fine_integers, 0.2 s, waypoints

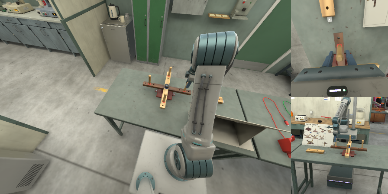R 581 -11 160, -1 0 -100, -100 1 1, 40. Base. Camera -7 169 727, 55 15 -82, 27 -96 0
58083,-1084,15967,22133,-22250,-110,3960,0,0,0

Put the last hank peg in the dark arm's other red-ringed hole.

58090,-1073,16956,22138,-22241,-89,3960,0,1,3
